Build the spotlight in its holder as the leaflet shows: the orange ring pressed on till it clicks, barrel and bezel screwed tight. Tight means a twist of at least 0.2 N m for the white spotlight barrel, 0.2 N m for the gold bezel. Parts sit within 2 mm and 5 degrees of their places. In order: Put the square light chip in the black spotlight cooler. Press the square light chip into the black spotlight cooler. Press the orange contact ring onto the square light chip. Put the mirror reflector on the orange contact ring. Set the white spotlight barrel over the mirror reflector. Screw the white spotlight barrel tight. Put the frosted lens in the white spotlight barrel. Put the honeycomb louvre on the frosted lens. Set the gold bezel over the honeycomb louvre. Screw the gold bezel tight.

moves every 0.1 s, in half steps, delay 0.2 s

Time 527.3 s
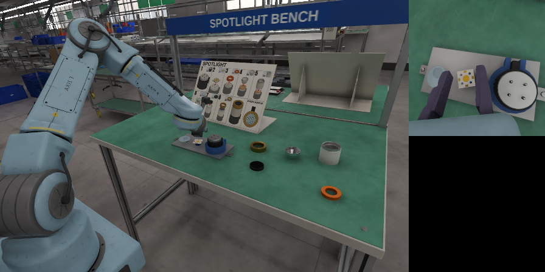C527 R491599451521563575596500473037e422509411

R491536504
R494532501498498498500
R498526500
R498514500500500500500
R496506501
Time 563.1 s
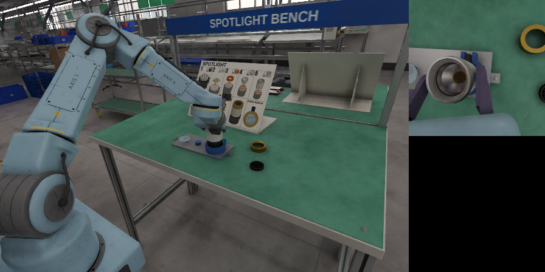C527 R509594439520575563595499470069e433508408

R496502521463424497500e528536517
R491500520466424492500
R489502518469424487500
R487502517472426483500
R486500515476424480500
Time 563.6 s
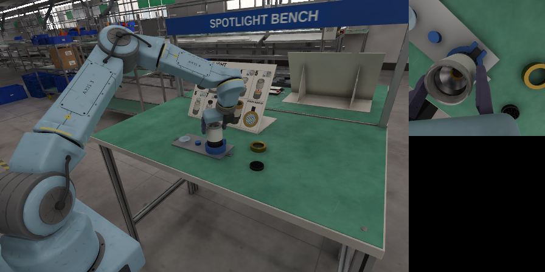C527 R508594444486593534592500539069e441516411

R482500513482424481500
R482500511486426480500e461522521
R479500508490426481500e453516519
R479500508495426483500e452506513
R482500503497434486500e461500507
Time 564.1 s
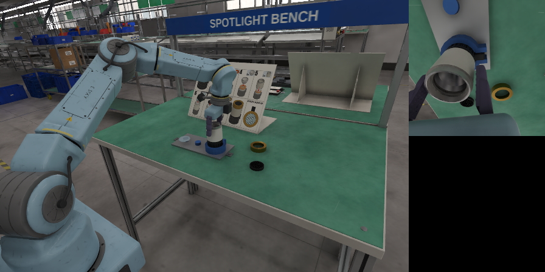C527 R504595447490599505542500591069e435523417

R486500501499448492500e470498503
R490500500501468496500
R496500499
R500500500500498500500
hold
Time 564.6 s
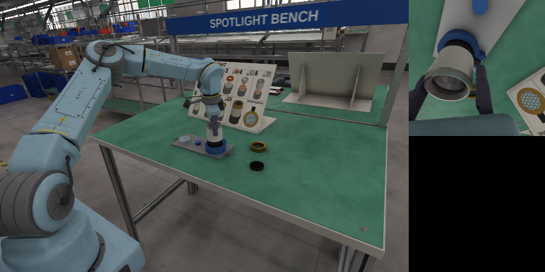C527 R500595448500600500489500599069e426523419

R500500500500500500490
R499500496
R501500492500500500483
R502502491
hold
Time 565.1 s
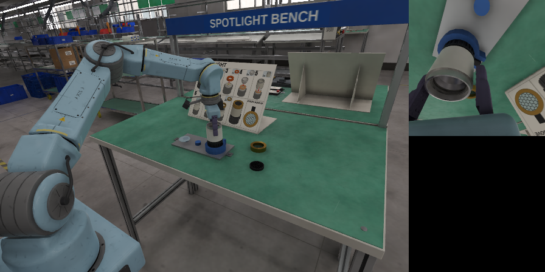C527 R500595447501600500488500599059e426523419

hold
hold
R504502501500516500490
R508500501500538500500
R516502499500562500500
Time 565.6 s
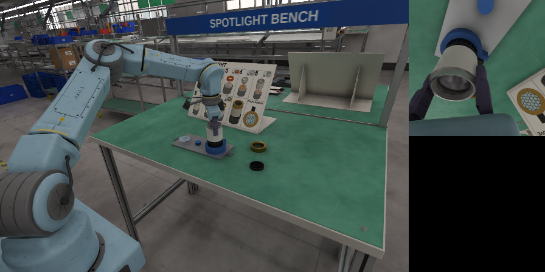C527 R500595447500600500488500599058e426523419

R521502494500586500500
R523500490500596500500e515512503
R522500486500600500500e513512504
R519500482500600498500e511508502
R516500479498600498500e508504501
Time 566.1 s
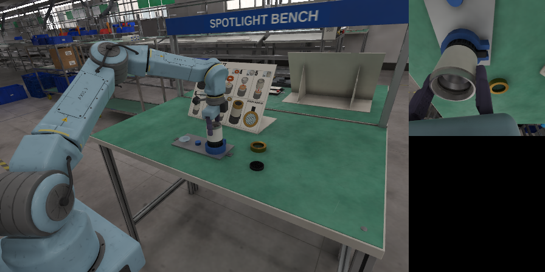C527 R504595446500600500550500587058e430524419

R510502476500602500500e504502501
R505502475500600500500
R502502475500600500500
R495502474500600500500
R491502475500600500500e486500503
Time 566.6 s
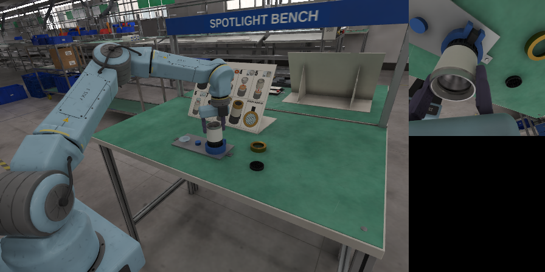C527 R508595440500600500600500509058e431525419

R486502478500600500500e482500503
R482502481500600500500e480498502
R479502484500600500500e478496500
R475502488500600500500e476494500
R474502493500600500500e476496502
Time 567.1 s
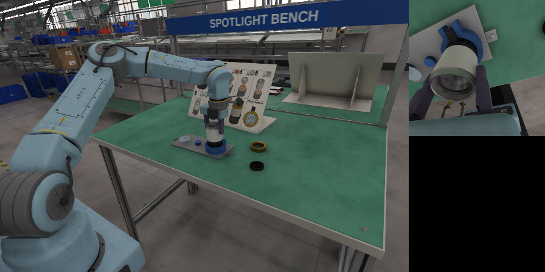C527 R505595434500600500557500418058e427524419

R473502499500598500500e476498502
R474502503500596500500e476500502
R477502508500594500500e478500502
R478502512500592500500e480502502
R480502514500586500500e484502501
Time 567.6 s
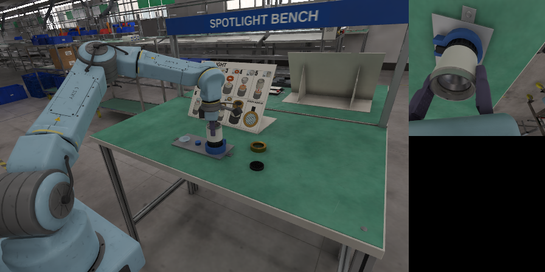C527 R499595432500600500475500403058e421523419

R486502513500570502500e488502502
R490502510502550502500
R495502505500526500500
hold
hold
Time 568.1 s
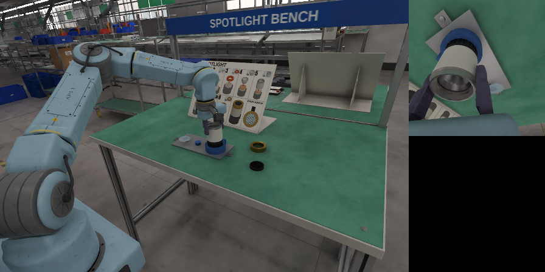C527 R495595435500600500418500443058e417523420

R498502500500498500511
hold
hold
hold
R502498500500498500500
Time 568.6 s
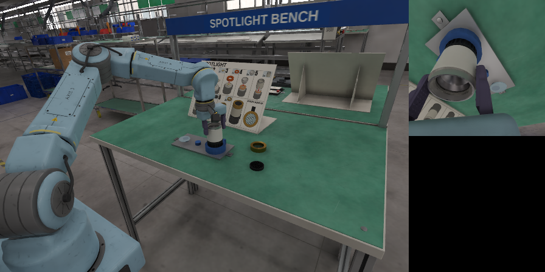C527 R494595435500600500416500446069e417524420

R503498493500480500500
R503500485500454500500
R509500482500430500500
R517500483500416500500e516500499
R524500485500410500500e520504500
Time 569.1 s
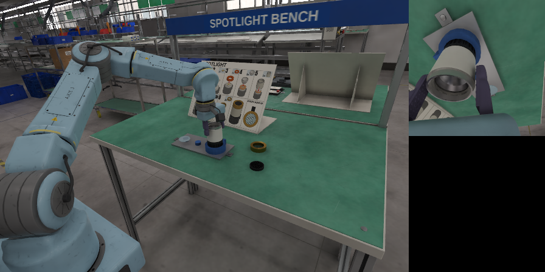C527 R495595433500600500438500422069e418522419

R525500491500406500500e526504499
R528500497500404500500e528502499
R529500501500402500500e530504498
R530500507498400500500e530506498
R527500513498398500500e528506499
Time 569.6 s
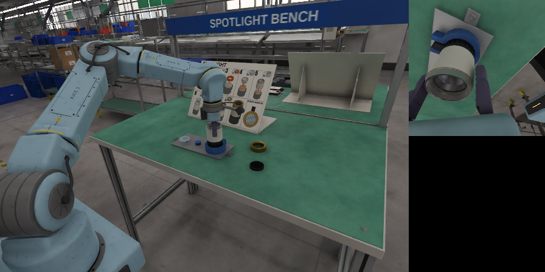C527 R502595431500600500513500401069e423523419

R526500520500396500500e526506499
R520500523500394500500e524506500
R517500527500392500500e520508500
R510500531500390500500e516508501
R504502534500390500500e510506500
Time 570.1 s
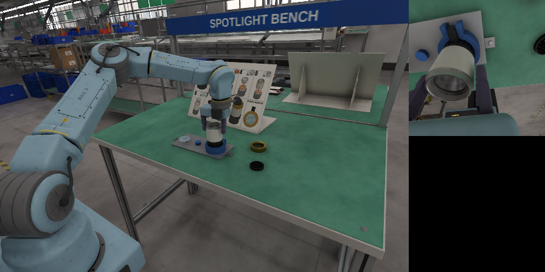C527 R509595437500600500594500466069e431525419

R496500533498390500500e504504501
R491500530498390500500e498502502
R483500528500392500500e492500503
R478500524500396502500e488498502
R475500519500396500500
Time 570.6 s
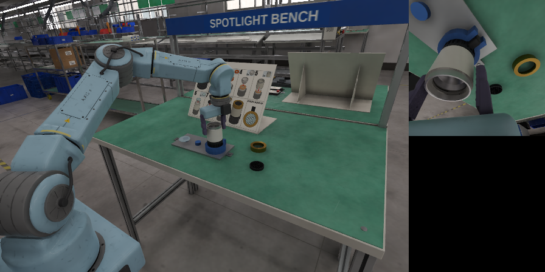C527 R508595444500600500582500557069e433526419

R474500513500398500500
R473500507500410500500e488474488
R478500504500426500500e492474487
R486498501500450500500
R494500501498478500500
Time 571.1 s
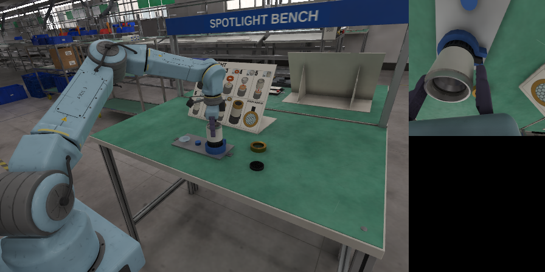C527 R501595448500600501504499600069e429523418

R498500500500494500500
hold
hold
R501500494500502500490
R500500490500500500483
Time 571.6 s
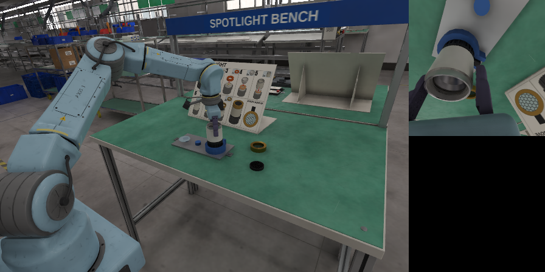C527 R500595448500600500488500599069e428521417

R501500492
hold
hold
R500502500498504500500
R506502501498524500500
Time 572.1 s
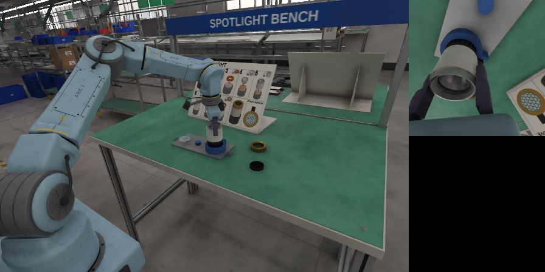C527 R500595447500600501488499599058e427520417

R512502500500548500490
R518502497500572500500
R523502494500592498500
R523502490500600498500
R521502484500602500500
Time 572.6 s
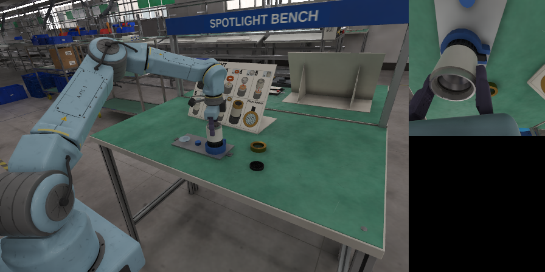C527 R503595446500600500530500595058e429521417

R517502481500600500500e507512505
R514500479500600500500
R508500476500598498500
R504502475500602500500
R500502476500600500500
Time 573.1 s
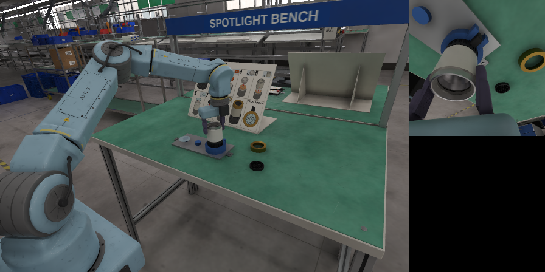C527 R508595442500600500595500530058e432524418

R495502474500600500500e488500502
R490502477500600500500e485502505
R486502478500600500500e482500503
R481502483500600500500e480498502
R479502486500602500500e478496502
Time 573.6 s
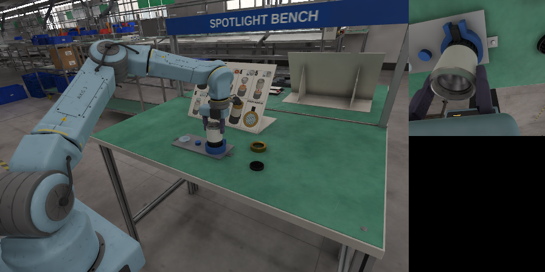C527 R506595435500600500573500432058e429523418

R476502490500600500500e476496502
R475502495500598500500e476498502
R476502500500598500500e476500502
R476502504500596500500e476500502
R477502508500594500500e478502502
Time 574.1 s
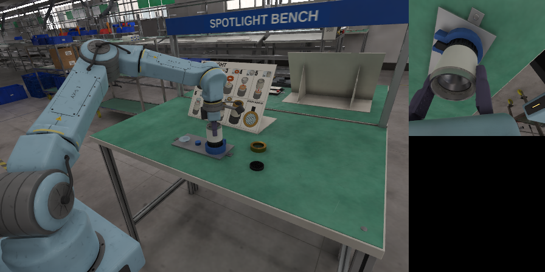C527 R501595432500600500496500400058e424522419

R480502512500592500500e480502502
R484502513500580500500e484502503
R488502512500566500500e488502502
R491502508500540500500e492502501
R496502503500514500500
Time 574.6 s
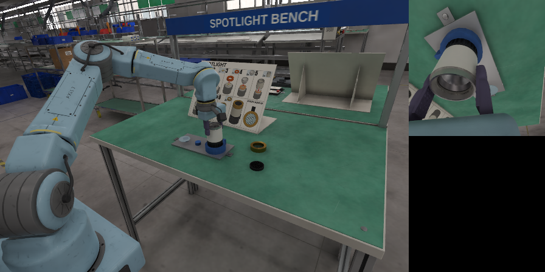C527 R495595435500600500424500435058e419522419

hold
R498502500500500500500
hold
R500500500500500500500
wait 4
R500500500500500500511
hold
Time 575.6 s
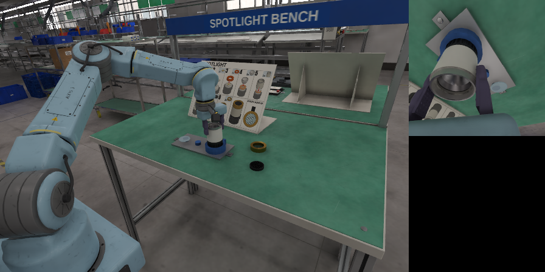C527 R495595436500600500416500446058e418523419

hold
hold
R499500496500484500500
R500500488500460500500
R505500483500438500500
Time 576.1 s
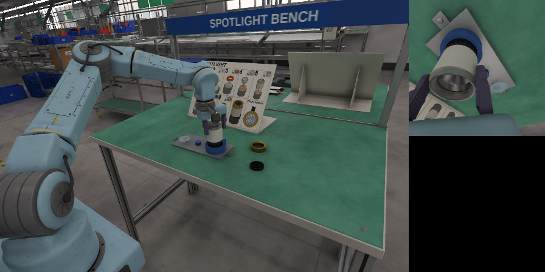C527 R495595436500600500416500446069e418523419

R515502483500420500500e514498497
R521502484500410500500e520502500
R524500489500408500500e524502500
R527498493500404500500e528502499
R530500498500402500500
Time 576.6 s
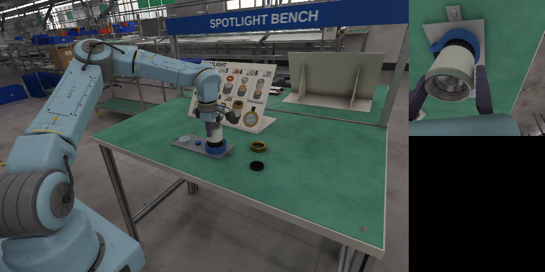C527 R497595432500600500463500407069e420522419

R529500505500400500500
R529500513500398500500
R526500518500398500500e527510501
R522500522500396500500
R519500525498392500500
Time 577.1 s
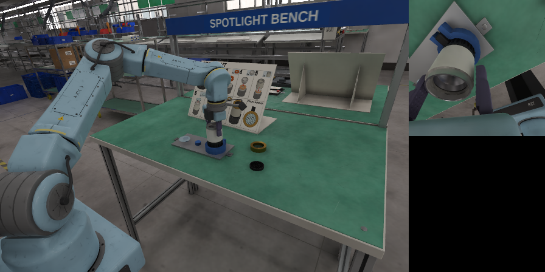C527 R505595432500600500553500415069e428522418

R514500530498390500500
R506500531500390500500
R498500533500390500500e504506501
R492500532500390500500e499506504
R485502531500390500500e494502503
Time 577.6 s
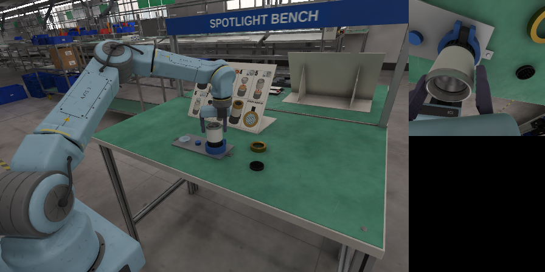C527 R509595440500600499600500502069e433523418

R480500524500394500500e490496500
R475500521500394500500e492480491
R472500515498392500500e509448470
R473500507498400500500e520434456
R476498504500418500500e514452465
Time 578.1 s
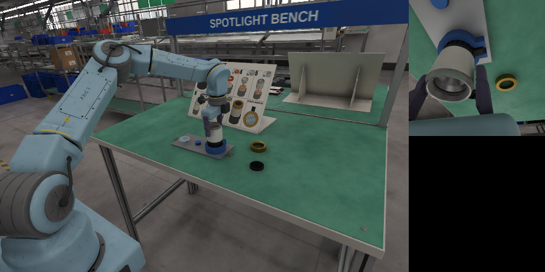C527 R505596447501600500550500587069e432522417

R482498503500444500500e501478486
R492500499500476500500
hold
R500500500500500500500
hold
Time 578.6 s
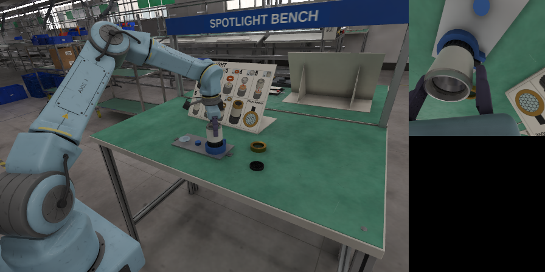C527 R500595448501600500488500599069e434512411

R500500498500500500490
R501500492
R502500491500500500486
hold
R500502500
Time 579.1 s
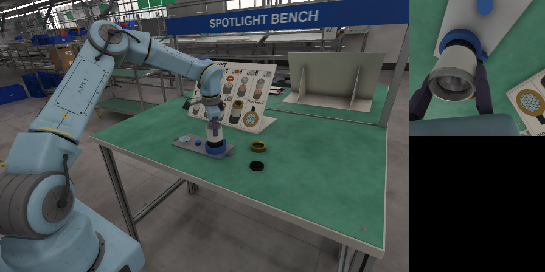C527 R500595447501600500487500599058e434512410

hold
R502502500500512500500
R508500501500532500490
R514500499500556500500
R520500496500578500500
